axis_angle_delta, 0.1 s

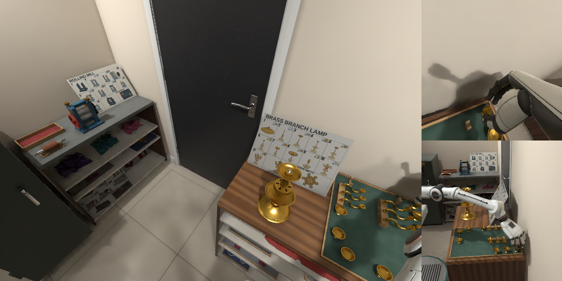R 882 -373 854, 10 14 -98, 66 -75 -4, 36, tips 21 38 177, 33 95 178, 9 95 178, -14 57 94, -31 56 84. Base. Camera 14 199 1591, 63 40 -67, 53 -85 0

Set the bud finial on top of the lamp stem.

position: -0.1 0.0 -1.7; rotation: 0.09 0.13 -0.99 0.5; gripper: 3.6; thumb: 0.0 0.0 0.0; index: 0.0 0.0 0.0; middle: 0.0 0.0 -0.1; ring: 0.0 0.0 0.0; little: 0.1 0.0 0.0
base: 0.0 0.0 0.0
